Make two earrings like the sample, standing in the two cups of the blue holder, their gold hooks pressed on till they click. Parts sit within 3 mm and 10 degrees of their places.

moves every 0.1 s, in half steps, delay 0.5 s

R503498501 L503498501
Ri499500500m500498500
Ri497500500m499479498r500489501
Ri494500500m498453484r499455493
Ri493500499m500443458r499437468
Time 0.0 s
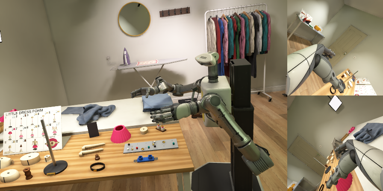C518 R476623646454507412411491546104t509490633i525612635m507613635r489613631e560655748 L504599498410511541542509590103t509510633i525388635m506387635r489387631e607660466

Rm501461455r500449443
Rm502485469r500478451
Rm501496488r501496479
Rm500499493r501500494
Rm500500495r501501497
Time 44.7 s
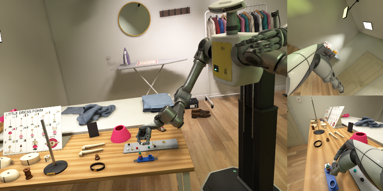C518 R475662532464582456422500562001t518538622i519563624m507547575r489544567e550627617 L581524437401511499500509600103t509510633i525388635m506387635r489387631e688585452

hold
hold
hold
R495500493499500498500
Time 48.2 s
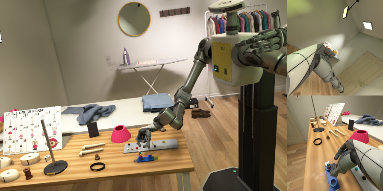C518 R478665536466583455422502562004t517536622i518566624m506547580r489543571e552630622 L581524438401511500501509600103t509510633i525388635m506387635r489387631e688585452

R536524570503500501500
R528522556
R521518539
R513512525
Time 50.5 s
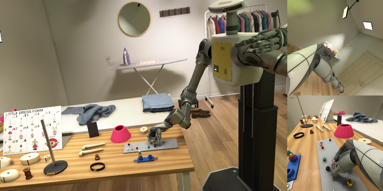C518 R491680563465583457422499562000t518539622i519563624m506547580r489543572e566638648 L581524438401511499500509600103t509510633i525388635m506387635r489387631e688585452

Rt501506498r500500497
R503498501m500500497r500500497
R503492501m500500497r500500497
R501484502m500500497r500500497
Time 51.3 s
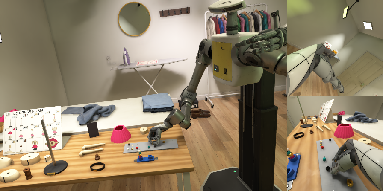C518 R491680563465583457422499562000t518541622i519561624m507547575r489544568e566638648 L581524438401511499500509600103t509510633i525388635m506387635r489387631e688585452

R461448423m500500502e452478422
R454456411i500498499r500500501e453472409
R454466411e458468409
R460476419e465466417
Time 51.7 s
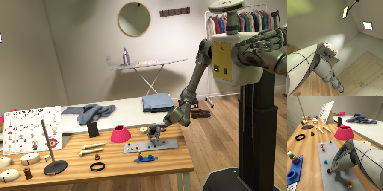C518 R490673561465583457422499562000t519545622i520557623m507547571r489544564e563637645 L581524438401511499500509600103t509510633i525388635m506387635r489387631e688585452

R468484438t500502499
R476490454i501497499
R483494470t500503499m500500499r500501499
R490496482t500503499m500500498r500501498
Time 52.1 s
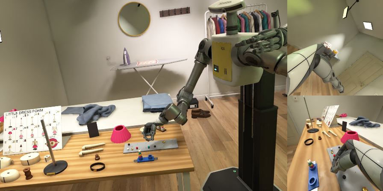C518 R481663544465583457422499562000t519545622i520557623m507547573r489545564e554632627 L581524437401511499500509600103t509510633i525388635m506387635r489387631e688585452

R495498493t500503499i500498499
R499500498t500501500i500499500
Rm500500501r500499501
Rm500500502r500499502
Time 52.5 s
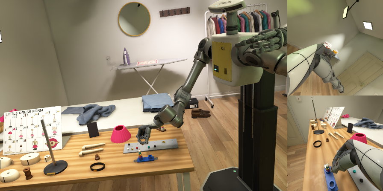C518 R475661532465583457422499562000t519545621i520557623m507547573r489545565e550627616 L581524438401511499500509600103t509510633i525388635m506387635r489387631e688585452

Rt500502500i500498499
hold
hold
hold
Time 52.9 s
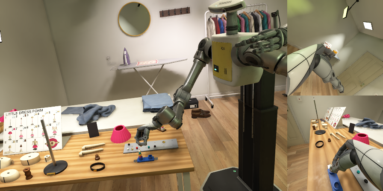C518 R474661530465583457422499562000t519545622i520557623m507547571r489545563e549626615 L581524438401511499500509600103t509510633i525388635m506387635r489387631e688585452

R498498496493500505500
R494498490490500506500
R492500486488500507500
R492498486488500507500
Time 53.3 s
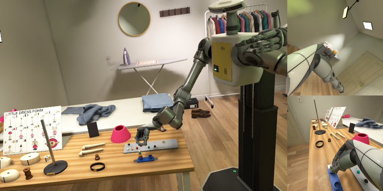C518 R474661530465583457422499562000t519545622i520557623m507547573r489545565e549626615 L581524438401511499500509600103t509510633i525388635m506387635r489387631e688585452

R494500492490500506500
R496502495493500505500
R499502498
R501504502
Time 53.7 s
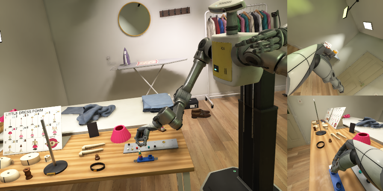C518 R473661528462580453422499562000t519545622i520557623m507547573r489545565e550626614 L581524438401511499500509600103t509510633i525388635m506387635r489387631e688585452

R502506504
R502506504
R503502501
R503500501
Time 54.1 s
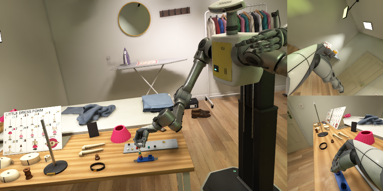C518 R471661525459576449422500562000t519545622i520557623m507547573r489545565e550627614 L581524438401511499500509600103t509510633i525388635m506387635r489387631e688585452

hold
hold
hold
hold
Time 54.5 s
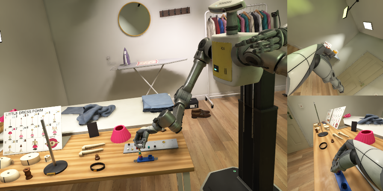C518 R471663526459576449422500562000t519545622i520557623m507547573r489545565e551627614 L581524438401511499500509600103t509510633i525388635m506387635r489387631e688585452

R501500502
Rt500501500i500499500
R501500502t500499500i500501500
hold
Rt500499500i500501500
Rt500498500i500501500
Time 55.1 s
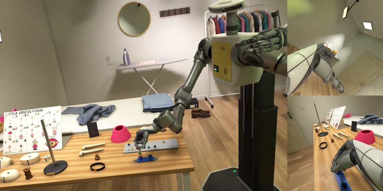C518 R471663525459576449422500562000t519545622i520557623m507547573r489545565e551627614 L581524438401511499500509600103t509510633i525388635m506387635r489387631e688585452

Rt499497500i499503500
Rt499493500i499507500m500500502r500500502
Rt499493500i499507500r500499504
Rm499501504r500499505
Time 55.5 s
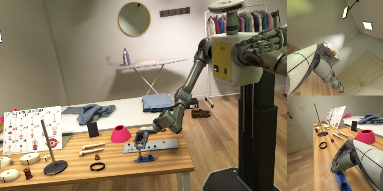C518 R471663525459576449422500562000t519544623i520558623m507547573r489545565e551627614 L581524438401511499500509600103t509510633i525388635m506387635r489387631e688585452

Rm499500502
Rm500500502r500500502
Rm500500502r500500501
Rm500500502r500500501
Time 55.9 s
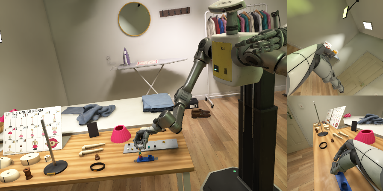C518 R471663525459576449422500562002t518538623i519564623m507547574r489544567e551627614 L581524438401511499500509600103t509510633i525388635m506387635r489387631e688585452

Rm500500502
Rm500500502
hold
R502498504500498500500m500500501
R502498504502486499500
R502498506506474498500e479494533
R500496506507468497500
R500496506509466496500
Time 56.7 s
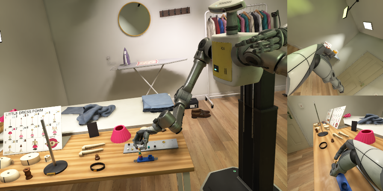C518 R471663525459576449422500562005t517536623i519566623m507547579r489543571e551627614 L581524438401511499500509600103t509510633i525388635m506387635r489387631e688585452

R500496504509466496500
R500496504507466497500
R500496504507470497500
R500498504506476498500t500502500i500499500e473484524
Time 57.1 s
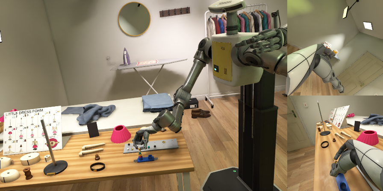C518 R471664526466577447415499553005t517535623i519566623m507547580r489543571e548626620 L581524437401511499501509600103t509510633i525388635m506387635r489387631e688585452

R500500504t501506500i500496500
hold
R503500501500498500500t501506500i500495500
Rt501506500i501495500
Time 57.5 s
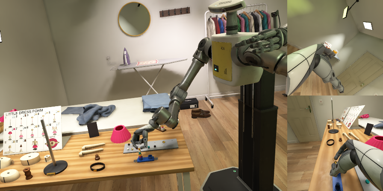C518 R472664526481582445405499531005t517535623i519566623m507547580r489543571e543624627 L581524437401511499501509600103t509510633i525388635m506387635r489387631e688585452

R501498502500500500500t500501500i500499500
Rt501504498i501497498m500500499r500500499
Rt501505497i501495497m500500496r500500497
Rt501506497i501494497
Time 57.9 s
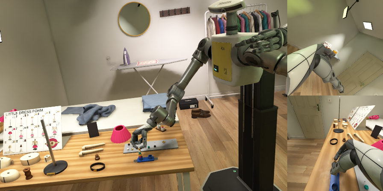C518 R472664527486583446403499523000t518541623i519563624m507547580r489543571e541623629 L581524438401511499501509600103t509510633i525388635m506387635r489387631e688585452

R505498502498500501500t501505498m500500497r500500497
R505498502497498503500t500503499i500496498m500500497r500500497
R503500503m500500497r500500497
R503502501i500497499r500501498
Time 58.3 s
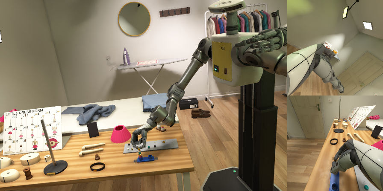C518 R472664527486583446403499523000t518542623i519563624m507547579r489544571e541623629 L581524438401511499500509600103t509510633i525388635m506387635r489387631e688585452

R503508501
R501512502
R502516504
R502518504t501505498i501496498m500500499r500500499
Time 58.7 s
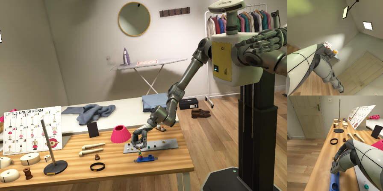C518 R472664527485582445403498522000t518542623i519562624m507547574r489544566e541623630 L581524438401511499501509600103t509510633i525388635m506387635r489387631e688585452

Rt501506498r500501499
R501512502m500501498r500501498
R501504502
R500496504t501507498i500495499
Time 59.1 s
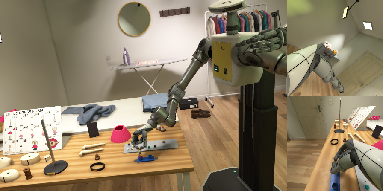C518 R472664526485582444403497522000t518541623i519562623m507547573r489544565e542624629 L581524438401511499500509600103t509510633i525388635m506387635r489387631e688585452

R500492504m500500498r500501498
R502488504
R503490501
hold
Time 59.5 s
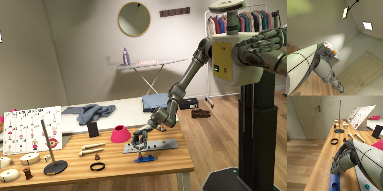C518 R472665526485582444403497522000t518541622i519562622m507548571r489545563e542624629 L581524438401511499500509600103t509510633i525388635m506387635r489387631e688585452

Ri501494498m500501499r500500499
hold
Ri501495498
Rt501504498i501497499m500499501r500499501
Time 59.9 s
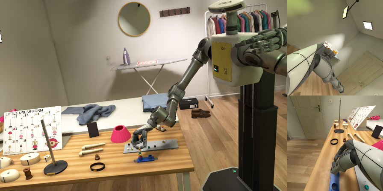C518 R472664527485582445403498522000t518542623i519563624m507548569r489546561e542624630 L581524438401511499501509600103t509510633i525388635m506387635r489387631e688585452

Rm500499503r500499503
Ri500497499m500499504r500499504
hold
hold
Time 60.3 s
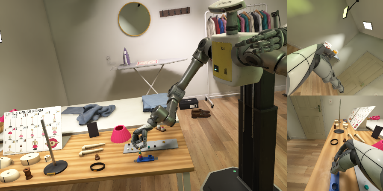C518 R472664526485582445403497522000t518541623i519562624m507549568r489546560e542624629 L581524438401511499500509600103t509510633i525388635m506387635r489387631e688585452

hold
R502502504t501503499m500500501
R502504504t500501500i500499500
Rt500499500i500501500m500500499
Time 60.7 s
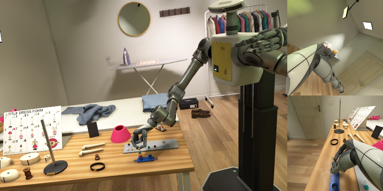C518 R472664526485582445403497522000t518542622i519563624m507548572r489545564e542624629 L581524438401511499500509600103t509510633i525388635m506387635r489387631e688585452

Rm500500499
Rt500499500i500501500
Rt500498500i500502500
Rt500497500i500503500
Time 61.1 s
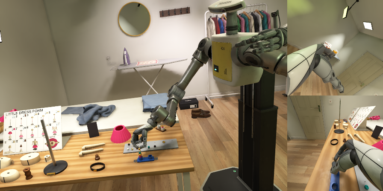C518 R472664527485582445403497522000t518542623i519563624m507547573r489545564e542624630 L581524438401511499500509600103t509510633i525388635m506387635r489387631e688585452

Rt499495500m500500502r500499501
Ri500501500m500500505r500499504
Rt500498500m500500506r500499505
R502494504i500499500m500500505r500499504
R504490509r500500503
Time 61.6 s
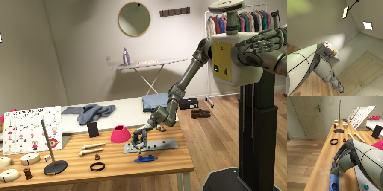C518 R472664527485582445403497522000t518540623i519565624m507547572r489545564e542624630 L581524438401511499500509600103t509510633i525388635m506387635r489387631e688585452

R507482523500502500500m499500502r500500502e496498521
R512478538498504501500t500499500i500501500e498502538
R520474559496506502500t499496500i499504500
R530474576496506502500
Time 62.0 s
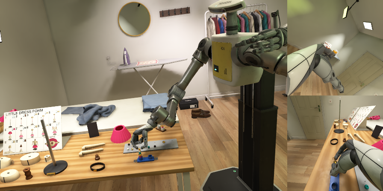C518 R472664527485582445403498522005t517536623i519566624m507547577r489544569e542624630 L581524438401511499500509600103t509510633i525388635m506387635r489387631e688585452

R537474595494508502500e534518586
R544478605493512503500e544520594
R547484608490514502500e556520594
R549490607490516502500e564520590
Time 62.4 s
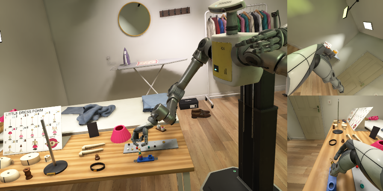C518 R474661532484582444403497524005t517535623i519566624m506547580r489544571e543625637 L581524437401511500501509600103t509510633i525388635m506387635r489387631e688585452

R552494608491516504500e571516587
R554500608491518504500e579514586
R555502607489518505500e586508581
R555506607489518505500e590504582
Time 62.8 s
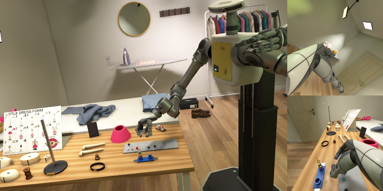C518 R482656552478579442405497531010t517532623i518569624m506547580r489544571e552629656 L581524438401511500501509600103t509510633i525388635m506387635r489387631e688585452

R555510607491518504500e594498580
R555514605491518504500e597490577
R556520604491516504500e600482573
R554524603491514504500e600474569
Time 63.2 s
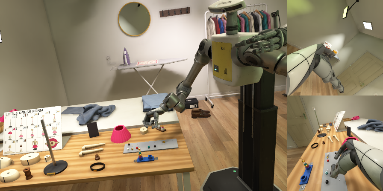C518 R492655573470574440410497543010t517532623i518569624m506547580r489544571e568632675 L581524438401511500501509600103t509510633i525388635m506387635r489387631e688585452

R550532594493512503500e592472559
R542534580494510502500e579474545
R530538557496508502500e559482527
R518538538496506502500e540492512
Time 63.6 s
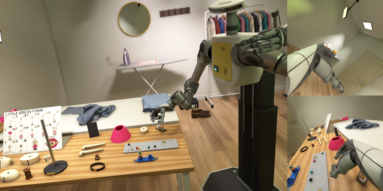C518 R502656595460569439416498554010t517532623i518569624m506547580r489544571e587630691 L581524438401511500501509600103t509510633i525388635m506387635r489387631e688585452

R506530519
R500522504
hold
R500506500
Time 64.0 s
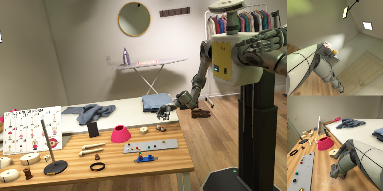C518 R512663613454566440420500560010t517532623i518569624m506547580r489544571e603624701 L581524438401511499501509600103t509510633i525388635m506387635r489387631e688585452

hold
hold
hold
hold
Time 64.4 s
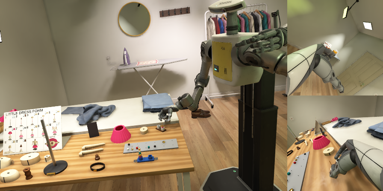C518 R513668616453564440421500562010t517532623i518569624m506547580r489544571e606625700 L581524438401511499500509600103t509510633i525388635m506387635r489387631e688585452

hold
hold
hold
R498500501
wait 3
R494518490
R487534479
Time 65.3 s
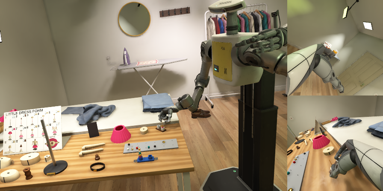C518 R513669616453564440421500562010t517532623i518569624m506547580r489544571e606625700 L581524438401511499500509600103t509510633i525388635m506387635r489387631e688585452

R487536479e488520472
R491526489t500502500i500497500e490512482
R497516497t501506500i501494500e496506491
R498508501e498504496
R501502502t501506500i501494500
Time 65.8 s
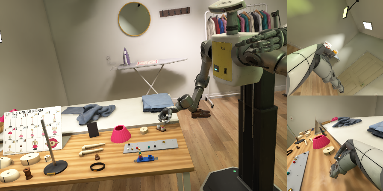C518 R512671614453564440421500562010t517532623i518569624m506547580r489544571e605627697 L581524438401511499500509600103t509510633i525388635m506387635r489387631e688585452

Rt500501499i500498499
Rt500504498i500495497m500500499r500500499
Rm500500496r500500497
Rt500505499
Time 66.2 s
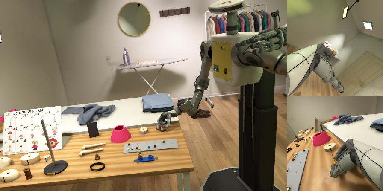C518 R510676612453564440421500562005t517536623i519566624m506547580r489544571e604629695 L581524438401511499500509600103t509510633i525388635m506387635r489387631e688585452

Rm500500497r500500497
R501498502m500500497r500500497
R501492502t500504499m500500497r500500497
R501482502
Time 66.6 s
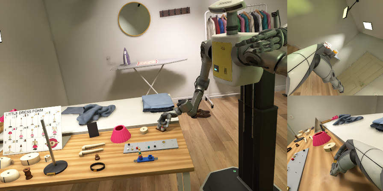C518 R510677612453564440421500562003t517537622i519564624m506547579r489544571e604629695 L581524438401511499500509600103t509510633i525388635m506387635r489387631e688585452

R500468500m500500498r500501498
R499458492e487496505
R490454465e472508486
R481460434e459526459
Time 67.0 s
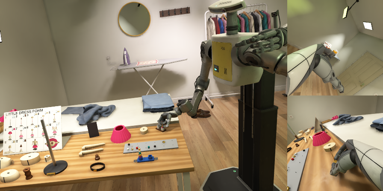C518 R510676612453564440421500562002t517537622i519564624m507547574r489544566e604629695 L581524438401511499500509600103t509510633i525388635m506387635r489387631e688585452

R475470409500498500500e450538432
R471482395500496500500e446542416
R469492389500496500500e446540408
R468496388500496500500e447534403
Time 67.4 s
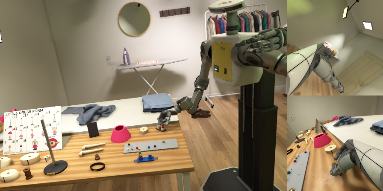C518 R510670611453565440421500562002t517537622i519564624m507547572r489545564e601629695 L581524438401511499500509600103t509510633i525388635m506387635r489387631e688585452

R471500389500496500500e447526403
R472502390500496500500e449520404
R470506391500496500500e453514403
R470506391500496500500e455506402
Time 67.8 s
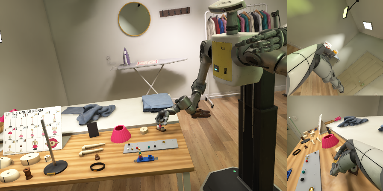C518 R504664591454564439420500560002t517537622i519564624m507547572r489545564e591637678 L581524438401511499500509600103t509510633i525388635m506387635r489387631e688585452

R470508391500496500500e457500401
R471510393500496500500e459496402
R474510400e462492410
R476508412498498501500e468488418
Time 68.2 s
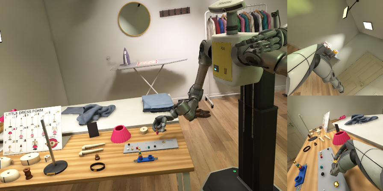C518 R498665567455564438419500558002t517537622i519564624m507547572r489545564e580642658 L581524438401511499500509600103t509510633i525388635m506387635r489387631e688585452

R480506432497498499500t500505499i501496499
R486506452t500505498
R490504472
R495502483t500504498
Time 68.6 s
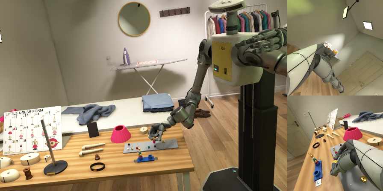C518 R491667544457564437417499556002t517537622i519564624m507547572r489545564e571641637 L581524437401511499500509600103t509510633i525388635m506387635r489387631e688585452

R497500493
hold
R500498500
hold
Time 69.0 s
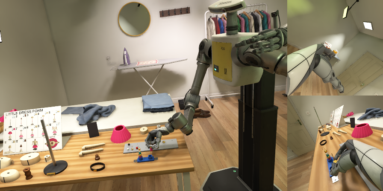C518 R487669530458564436417500555002t518538622i519564624m507547572r489545564e568639626 L581524437401511499500509600103t509510633i525388635m506387635r489387631e688585452

Rt499504499
hold
hold
hold
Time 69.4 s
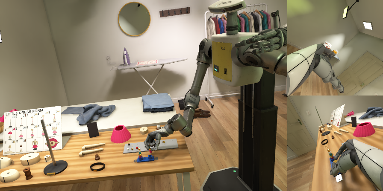C518 R486670528458564436417500555002t518538622i519564624m507547572r489545564e568639625 L581524438401511499500509600103t509510633i525388635m506387635r489387631e688585452

hold
R502498504
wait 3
R498500494502500504500
R495504489504500505500
R495506489504500505500t499504499
